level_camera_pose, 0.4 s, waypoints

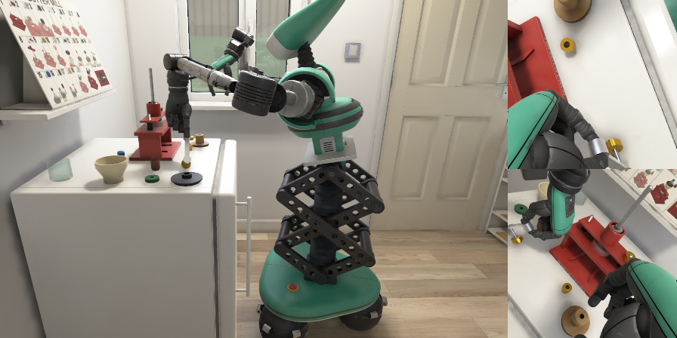R -120 167 1255, 5 99 -13, -91 -1 -42, 21, tips 15 22 124, 15 72 125, 6 44 74, -10 40 66, -21 39 60. L -206 272 1030, 19 78 -59, 27 -62 -74, 2, tips 16 -35 124, 16 -59 125, 7 -45 62, -11 -43 56, -22 -42 51. Base. Camera 1219, 1 35 94, 100 -2 0
R470542564505599487409499458021t500500500i500500500m500500500r500500500l500500500 L448568507519578441527438426002t500500500i500500500m500500500r500500500l500500500 B500500500

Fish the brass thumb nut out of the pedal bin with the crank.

L449567507519578441526438426000t501490497i502511496
